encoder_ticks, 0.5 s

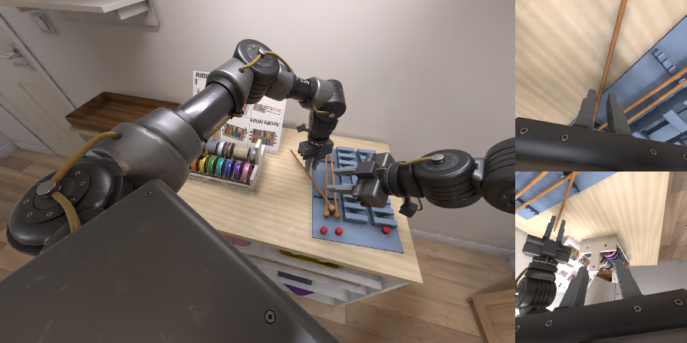R joints 101 18 -103 112 -31 -3 80, 467 89 235, 6 72 -69, -95 -16 -26, 40. L joints 95 17 -121 68 -62 20 22, 617 207 64, -5 -7 -100, 85 -53 0, 18. Torso joints 756. Base. Head 40 50. Camera 109 50 627, 49 41 -77, 64 -77 0
3192,2248,873,3328,1694,2016,2954,40,3128,2241,673,2822,1339,2272,2298,18,756,0,0,2048,2502,2617

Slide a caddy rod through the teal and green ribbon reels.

3192,2248,873,3329,1694,2015,2954,40,3086,2232,670,2794,1368,2252,2289,18,756,0,0,2048,2501,2617
